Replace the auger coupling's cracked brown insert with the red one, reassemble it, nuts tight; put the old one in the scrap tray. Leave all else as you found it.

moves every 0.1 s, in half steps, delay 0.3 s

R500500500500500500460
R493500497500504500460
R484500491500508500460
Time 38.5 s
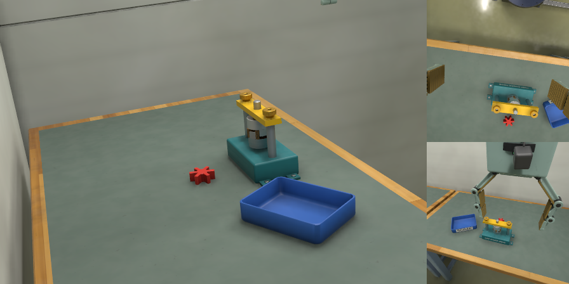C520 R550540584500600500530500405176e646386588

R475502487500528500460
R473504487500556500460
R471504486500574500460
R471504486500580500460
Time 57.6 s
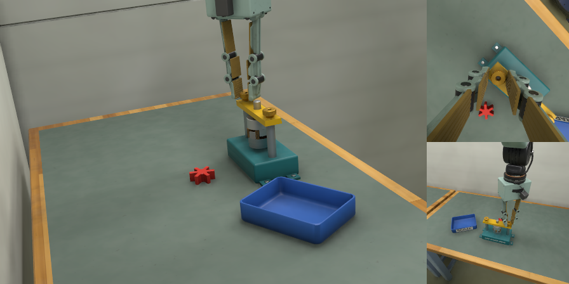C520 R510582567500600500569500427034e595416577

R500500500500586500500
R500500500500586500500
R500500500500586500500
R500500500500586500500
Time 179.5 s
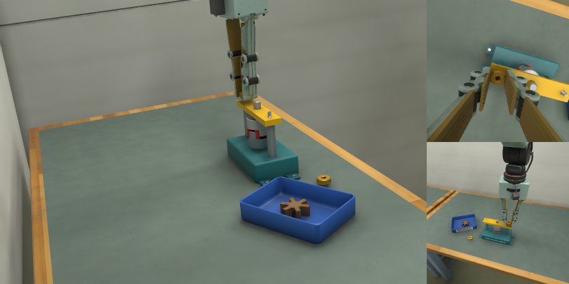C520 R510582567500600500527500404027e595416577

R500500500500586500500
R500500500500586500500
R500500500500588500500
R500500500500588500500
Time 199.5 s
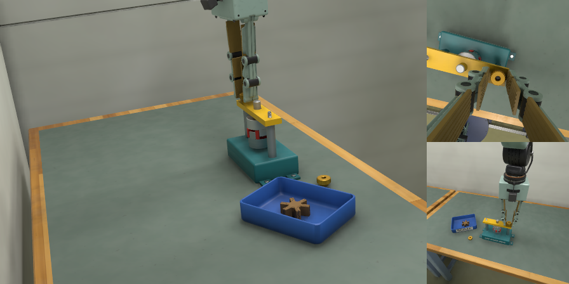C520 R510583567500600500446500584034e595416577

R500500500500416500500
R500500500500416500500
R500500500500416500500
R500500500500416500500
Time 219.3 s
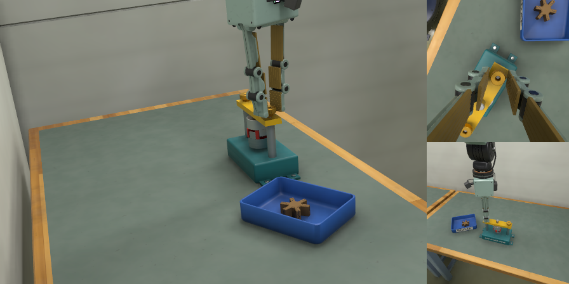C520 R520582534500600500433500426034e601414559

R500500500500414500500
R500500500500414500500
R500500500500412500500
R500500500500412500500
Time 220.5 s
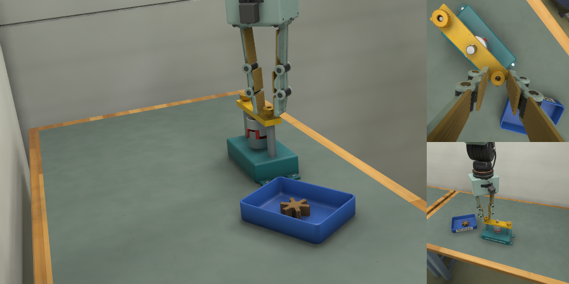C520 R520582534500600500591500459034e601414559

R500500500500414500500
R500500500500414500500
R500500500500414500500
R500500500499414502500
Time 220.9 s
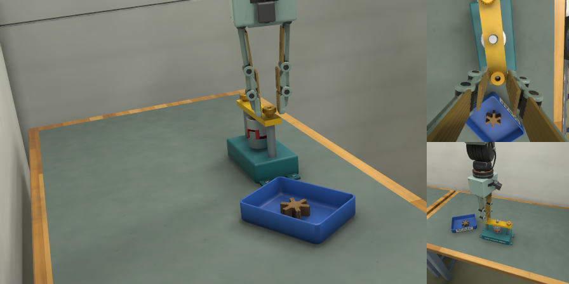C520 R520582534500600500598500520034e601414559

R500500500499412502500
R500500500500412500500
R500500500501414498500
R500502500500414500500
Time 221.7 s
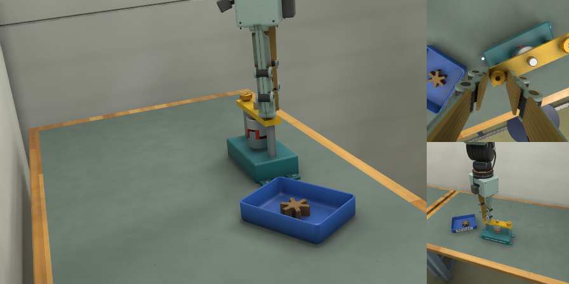C520 R520582534500600500512500599034e601414559

hold
hold
hold
R500500500500510500500
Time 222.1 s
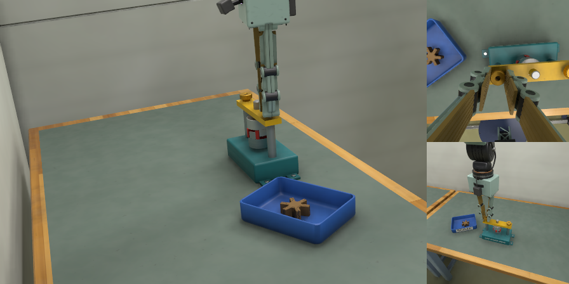C520 R520582534500600500492500600027e601414559

R500500500500542500500
R500500500500572500500
R500500500500586500500
R500500500500586500500
R500500500500586500500
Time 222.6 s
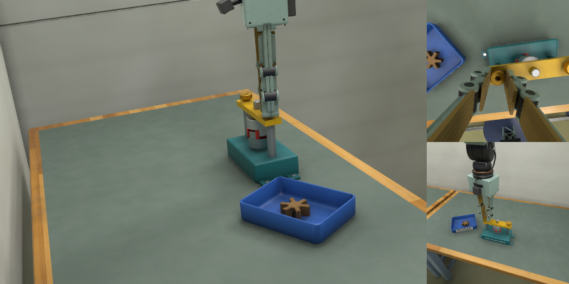C520 R520582534500600500511500599027e601414559

R500500500500586500500
R500500500500588500500
R500500500500588500500
R500500500500586500500
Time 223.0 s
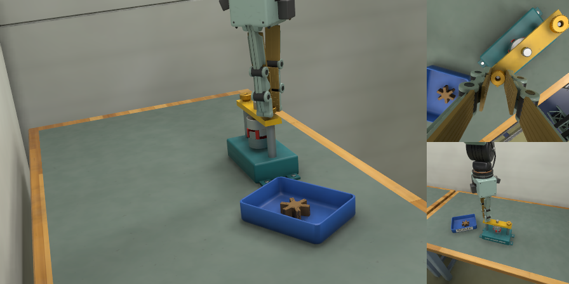C520 R520582534500600500567500574027e601414559

R500500500500586500500
R500500500500586500500
R500500500500588500500
R500500500500588500500
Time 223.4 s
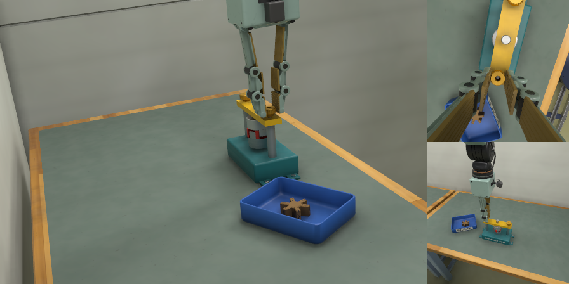C520 R520582534500600500598500521027e601414559

R500500500500588500500
R500500500500586500500
R500500500500586500500
R500500500500586500500
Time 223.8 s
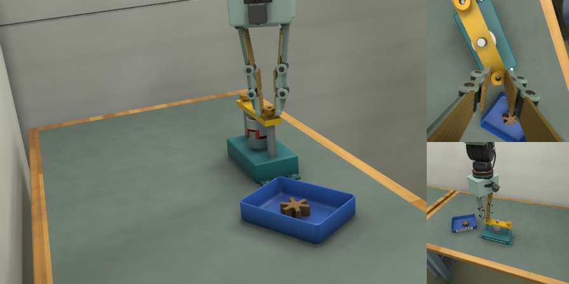C520 R520582534500600500591500459027e601415559

R500500500500588500500
R500500500500588500500
R500500500500586500500
R500500500500586500500
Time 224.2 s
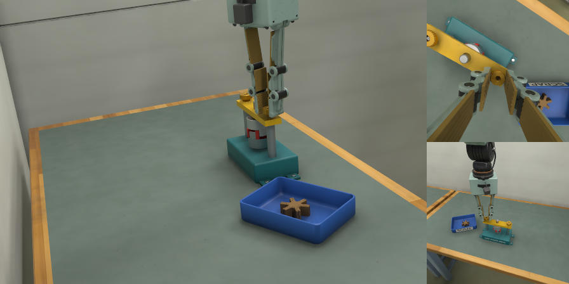C520 R520582534500600500551500414027e600415559

R500500500500588500500
R500500500500588500500
R500500500500586500500
R500500500500586500500
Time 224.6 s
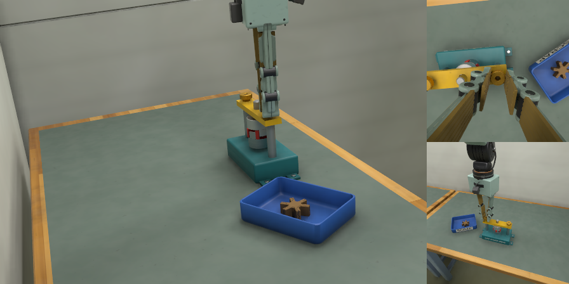C520 R520582534500600500491500400027e600415559

R500500500500588500500
R500500500500586500500
R500500500500586500500
R500500500500586500500
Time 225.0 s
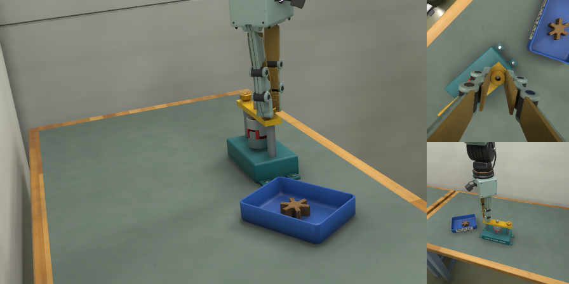C520 R520582534500600500434500425027e600415559

R500500500500588500500
R500500500500586500500
R500500500500588500500
R500500500500586500500
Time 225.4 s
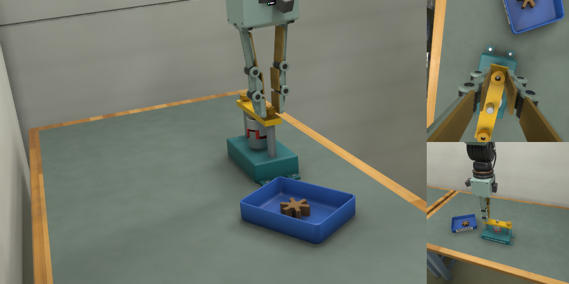C520 R520582534500600500403500477027e600415559

R500500500500586500500
R500500500500586500500
R500500500500588500500
R500500500500586500510
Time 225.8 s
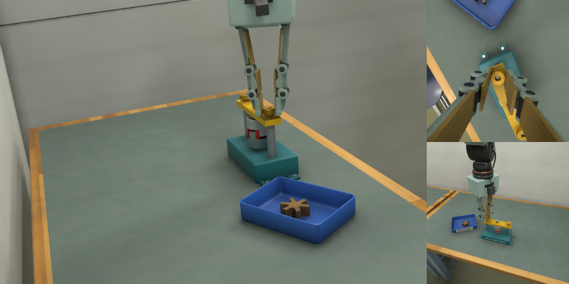C520 R520582534500600500408500538027e601414559

R500500500500560500507
hold
hold
hold
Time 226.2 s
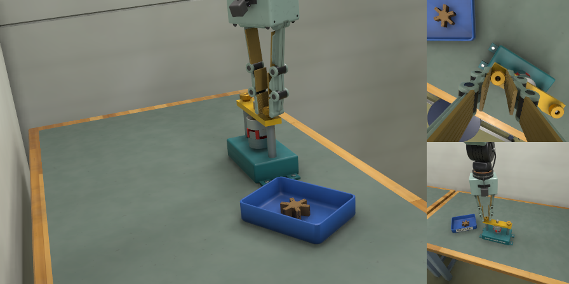C520 R520582534500600500446500584027e600415559

hold
R500500500500466500500
R500500500500432500500
R500500500500412500500
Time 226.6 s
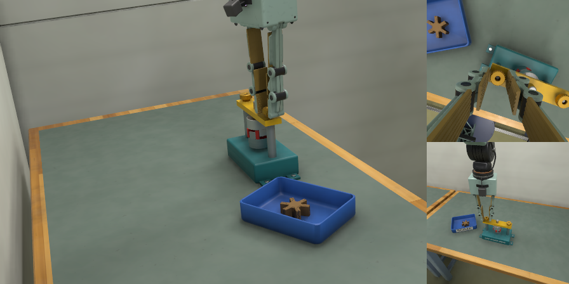C520 R520582534500600500450500587034e600415559

R500500500500412500500
R500500500500412500500
R500500500500414500500
R500500500500414500500
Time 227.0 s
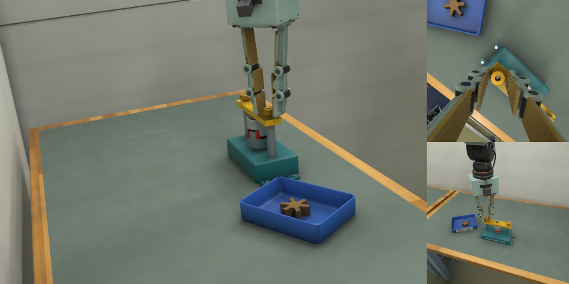C520 R520582534500600500412500548034e600415559

R500500500500414500500
R500500500500412500500
R500500500500412500500
R500500500500414500500
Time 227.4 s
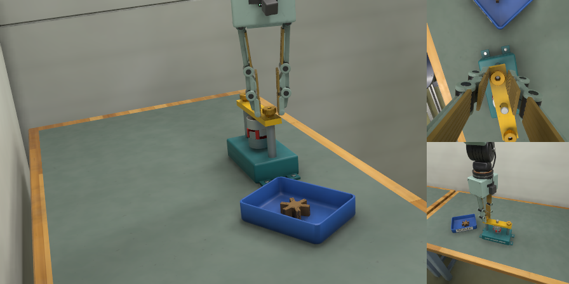C520 R520582534500600500401500488034e601415559

R500500500500414500500
R500500500500414500500
R500500500500412500500
R500500500500414500500
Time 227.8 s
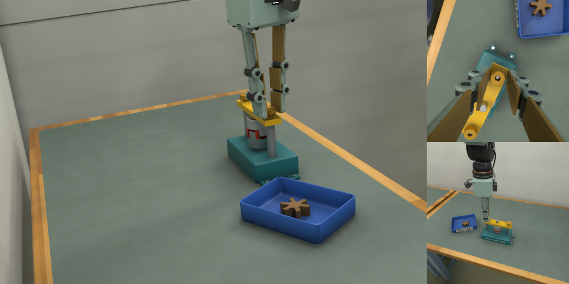C520 R520582534500600500427500432034e601414559

R500500500500414500500
R500500500500414500500
R500500500500412500500
R500500500500412500500
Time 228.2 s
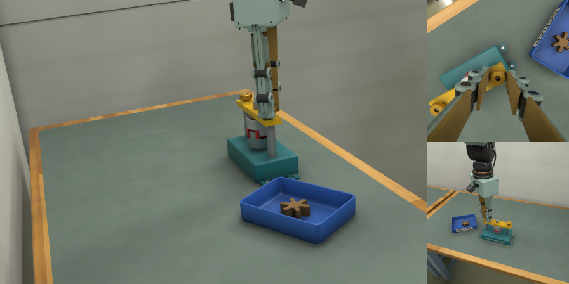C520 R520582534500600500480500402034e601414559

R500500500502414501500
R500500500502414501500
R500500500500414500500
R500500500500412500500
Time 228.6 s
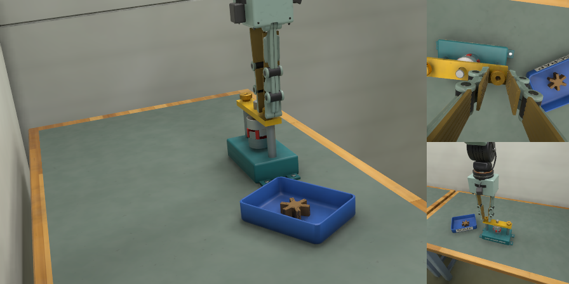C520 R520582534500600500541500409034e600415559

R500500500500414500500
R501500498500414500500
R500500500500414500500
R500500500500412500500
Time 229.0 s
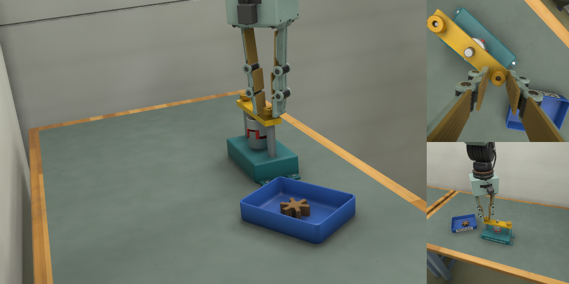C520 R520582534500600500587500450034e601414559

R500500500500412500500
R500500500500414500500
R500500500500414500500
R500500500500414500500
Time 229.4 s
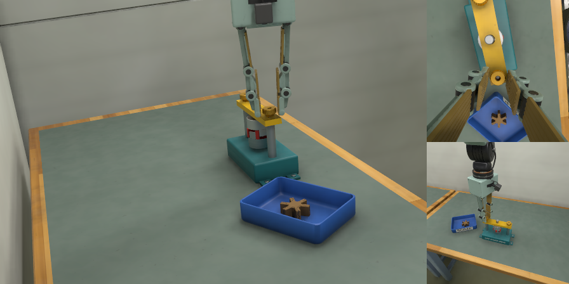C520 R520582534500600500599500511034e600415559

R500500500500414500500
R500500500500412500500
R500500500500412500500
R500500500500414500500
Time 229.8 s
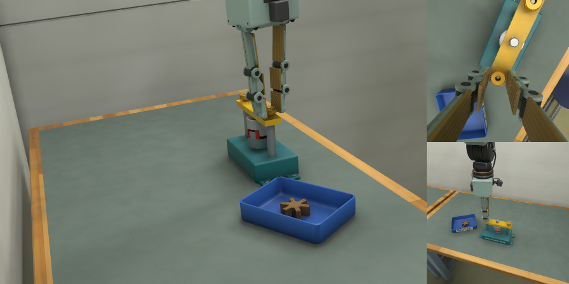C520 R520582534500600500575500566034e600415559

R500500500500414500500
R500500500500414500484
R500500500500434500500
R500500500500468500500
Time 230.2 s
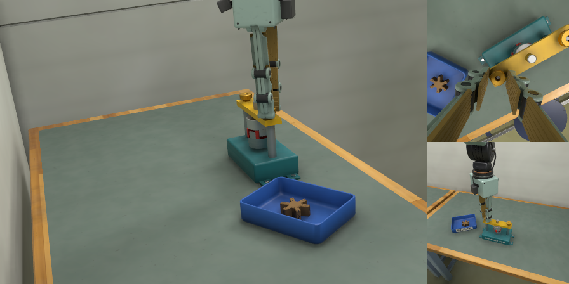C520 R520582534500600500522500598034e600415559

hold
hold
hold
hold
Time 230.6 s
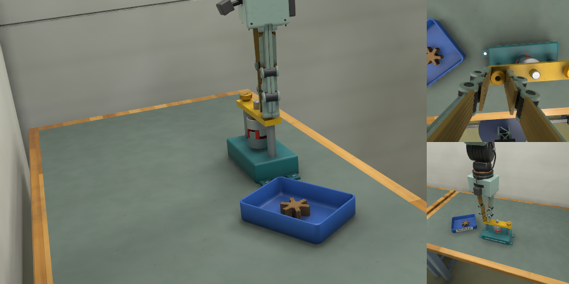C520 R520582534500600500492500600027e600415559

R500500500500522500500
R500500500500556500500
R500500500500580500500
R500500500500586500500
R500500500500586500500
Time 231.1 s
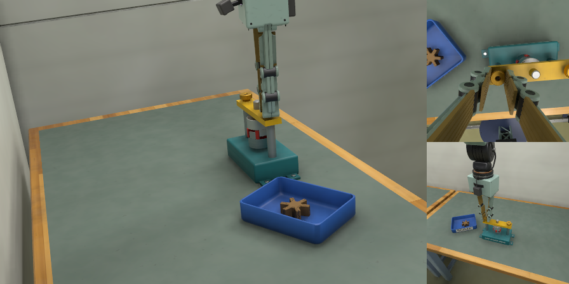C520 R520582534500600500502500600027e600415559

R500500500500588500500
R500500500500588500500
R500500500500586500500
R500500500500586500500
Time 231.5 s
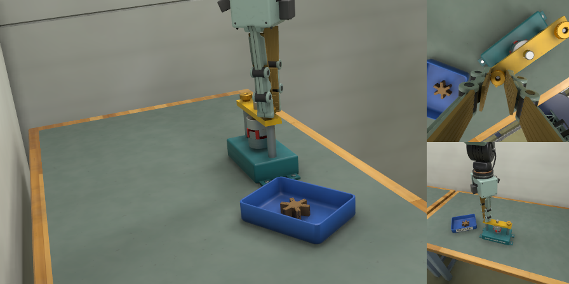C520 R520582534500600500560500580027e600415559

R500500500500586500500
R500500500500586500500
R500500500500586500500
R500500500500588500500
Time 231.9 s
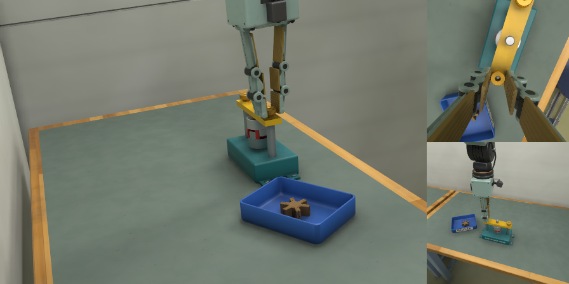C520 R520582534500600500595500530027e600415559

R500500500500588500500
R500500500500588500500
R500500500500586500500
R500500500500586500500
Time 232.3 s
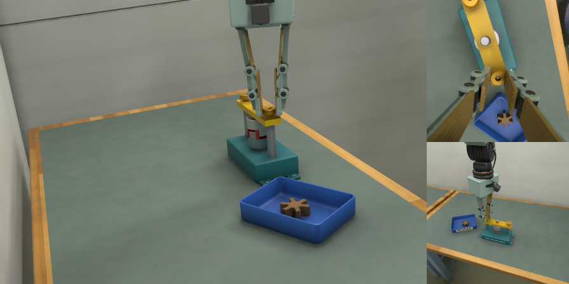C520 R520582534500600500595500468027e600415559

R500500500500586500500
R500500500500588500500
R500500500500588500500
R500500500500586500500
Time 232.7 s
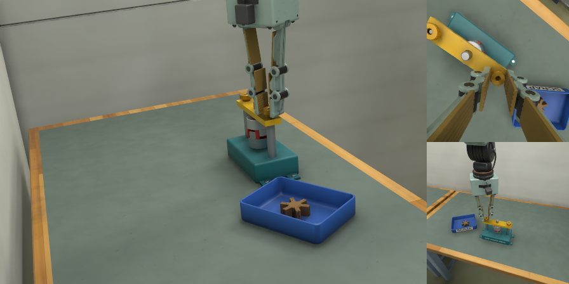C520 R520582534500600500559500419027e600415559

R500500500500586500500
R500500500500586500500
R500500500500588500500
R500500500500588500500
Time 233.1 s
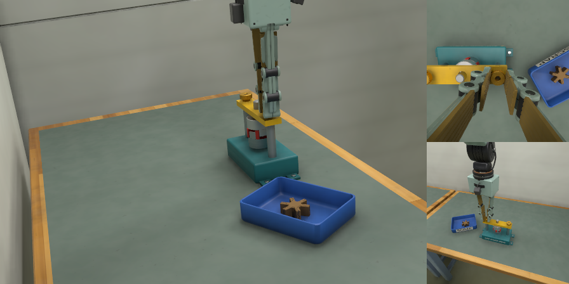C520 R520582534500600500501500400027e600415559

R500500500500588500500
R500500500501586498500
R500500500501586498500
R500500500500586500500
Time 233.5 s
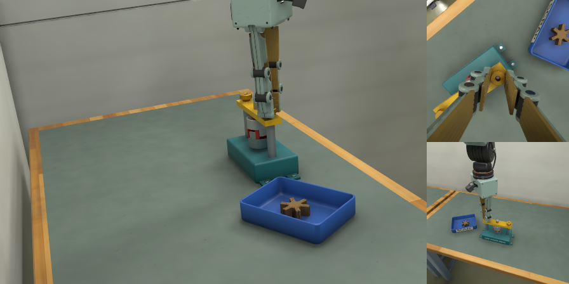C520 R520583534500600500441500419027e601414559

R500500500500588500500
R500500500500588500500
R500500500500586500500
R500500500500586500500
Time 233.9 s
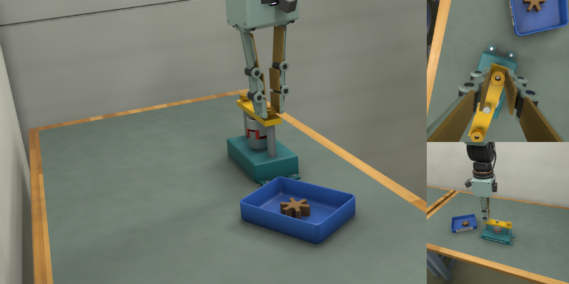C520 R520583534500600500405500468027e600415559

R500500500500586500500
R500500500500588500500
R500500500500588500500
R500500500500586500500
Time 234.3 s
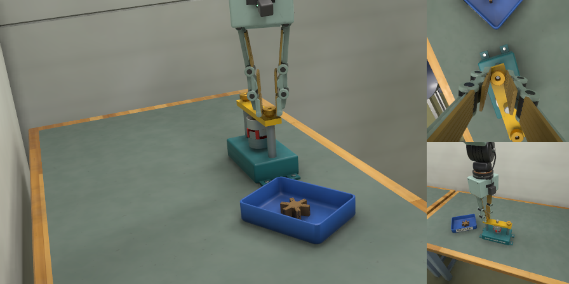C520 R520583534500600500404500529027e600415559

R500500500500576500510
R500500500500546500507
hold
hold
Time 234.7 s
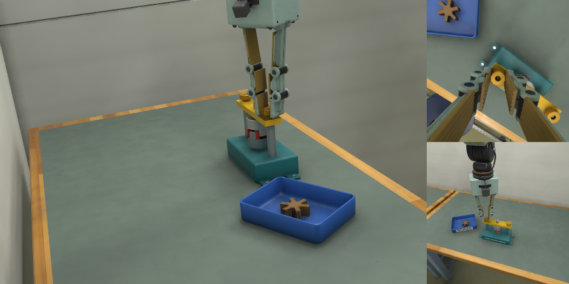C520 R520583534500600500439500579027e600415559

hold
hold
R500500500500466500500
R500500500500430500500
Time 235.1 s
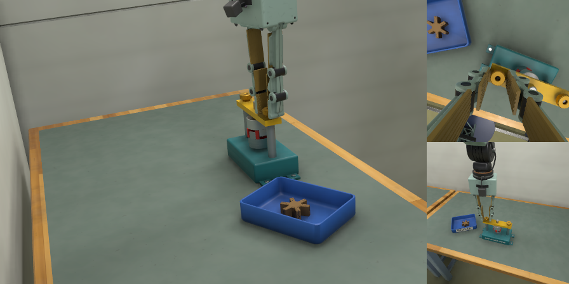C520 R520583534500600500450500587034e600415559

R500500500500412500500
R500500500500412500500
R500500500500414500500
R500500500500414500500
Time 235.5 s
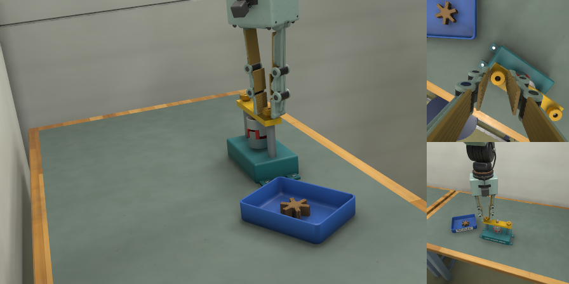C520 R520583534500600500421500561034e600415559

R500500500500412500500
R500500500500412500500
R500500500500414500500
R500500500500414500500
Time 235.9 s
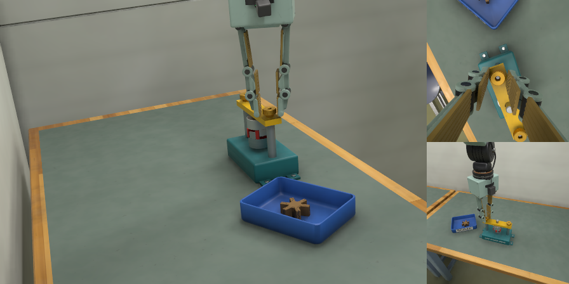C520 R520583534500600500400500503034e600415559

R500500500500414500500
R500500500500414500500
R500500500500412500500
R500500500500412500500
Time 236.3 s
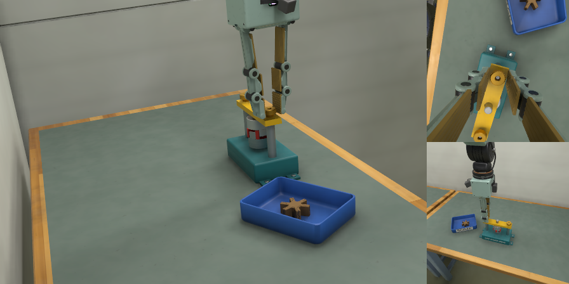C520 R520583534500600500417500444034e600415559

R500500500500414500500
R500500500500414500500
R500500500500412500500
R500500500500412500500
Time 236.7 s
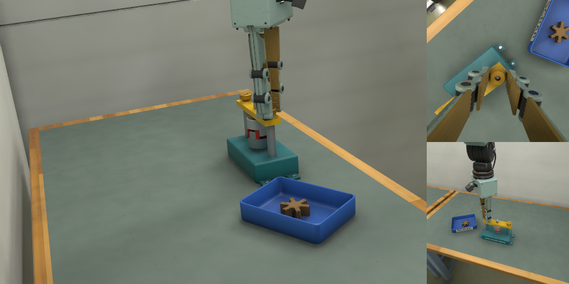C520 R520583534500600500465500406034e600415559

R500500500500414500500
R500500500502414501500
R500500500502414501500
R500500500500414500500
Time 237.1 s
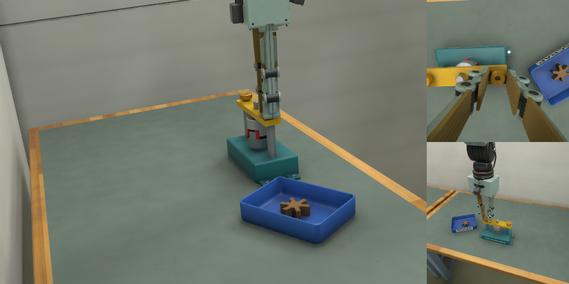C520 R520583534500600500527500404034e600415559

R500500500500414500500
R500500500500412500500
R500500500500412500500
R500500500500414500500
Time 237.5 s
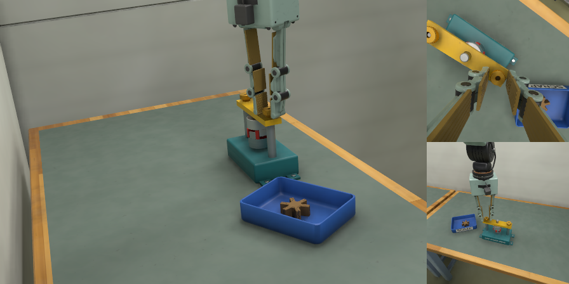C520 R520583534500600500578500437034e600415559

R500500500500414500500
R500500500500414500500
R500500500500414500500
R500500500500412500500
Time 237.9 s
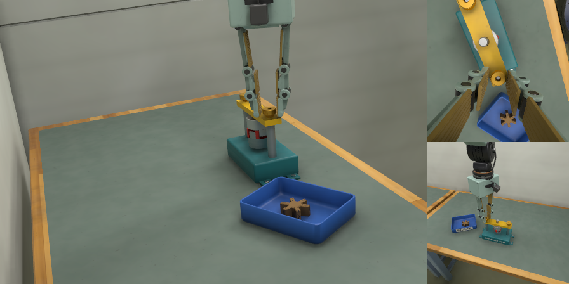C520 R520583534500600500600500495034e600415559

R500500500500412500500
R500500500500414500500
R500500500500414500500
R500500500500414500500
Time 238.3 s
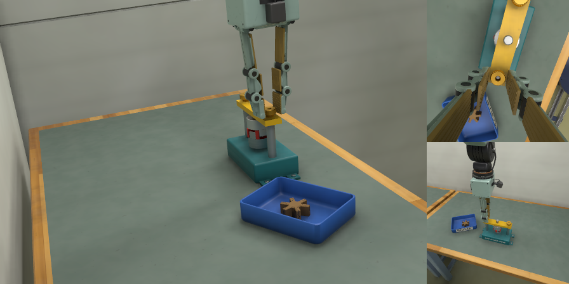C520 R520583534500600500584500555034e600415559

R500500500500412500500
R500500500500414500500
R500500500500414500484
R500500500500436500500
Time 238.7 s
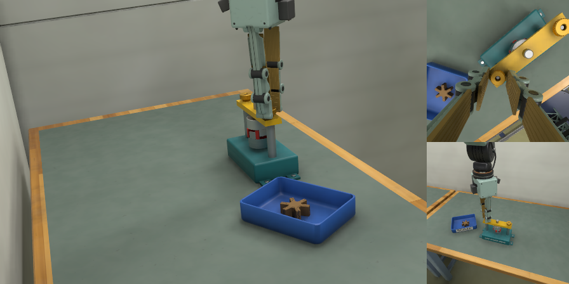C520 R520583534500600500536500593034e600415559

R500500500500468500500
hold
hold
hold
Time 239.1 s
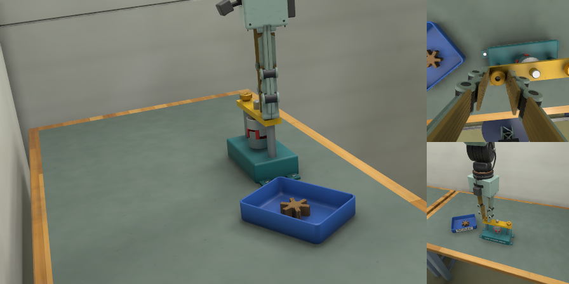C520 R520583534500600500492500600028e600415559

hold
R500500500500522500500
R500500500500556500500
R500500500500580500500
R500500500500586500500
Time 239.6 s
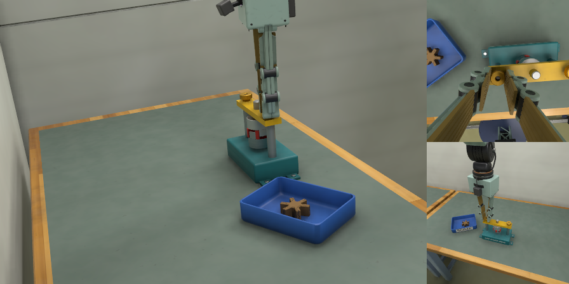C520 R520583534500600500493500600027e600415559

R500500500500586500500
R500500500500586500500
R500500500500588500500
R500500500500588500500
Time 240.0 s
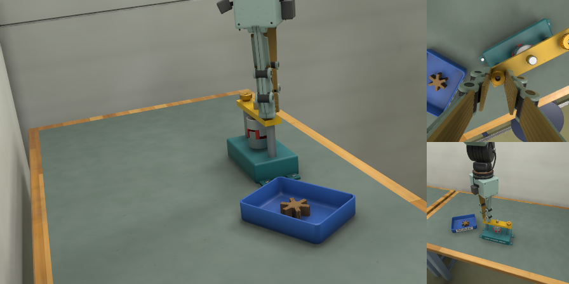C520 R520583534500600500547500588027e600415559

R500500500500586500500
R500500500500586500500
R500500500500586500500
R500500500500588500500
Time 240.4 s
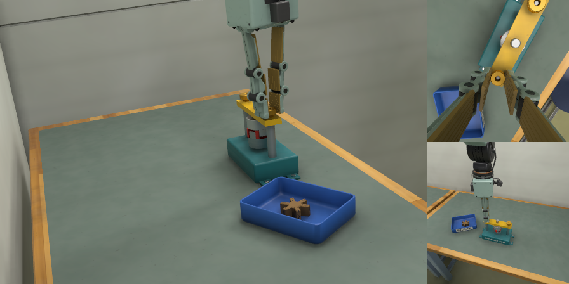C520 R520583534500600500590500544027e600415559

R500500500500588500500
R500500500500586500500
R500500500500586500500
R500500500500586500500
